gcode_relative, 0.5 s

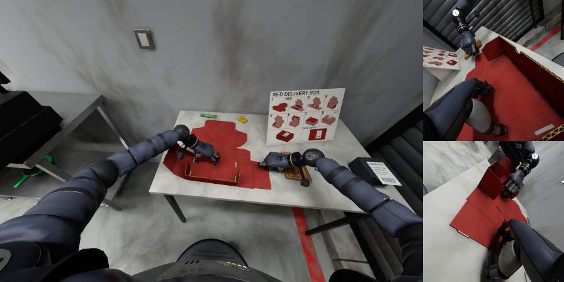R 516 -261 6, 22 5 -97, 20 98 9, 25, tips 16 19 106, 17 74 107, 6 44 74, -10 40 66, -21 39 60. L 529 58 17, 1 0 -100, 5 100 0, 81, tips 16 -1 125, 21 -94 126, 4 -99 125, -12 -98 121, -27 -97 106. Base. Camera 123 4 648, 66 4 -75, 6 -100 0

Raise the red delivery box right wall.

T1 G91 G1 X1.3 Y17.3 Z-6.0 A0.0 B0.0 C0.0 S24.7
T2 G91 G1 X0.0 Y0.0 Z0.0 A0.0 B0.0 C0.0 S84.3
